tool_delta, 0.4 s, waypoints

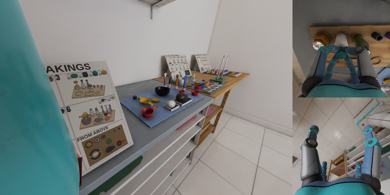R 505 -61 -174, 0 100 0, -64 0 77, 126, tips 0 -73 123, 72 0 123, 0 72 123, -72 0 123. L -560 162 468, 1 100 -2, -9 2 100, 17, tips 0 15 122, 15 0 122, 0 -16 122, -15 0 122. Base. Head 50 25. Camera 292, 0 42 91, 100 0 0

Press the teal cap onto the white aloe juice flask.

R500500500t500500500m500500500r500500500 L501501513500500500485t500471477i460499463m500541460r541499461
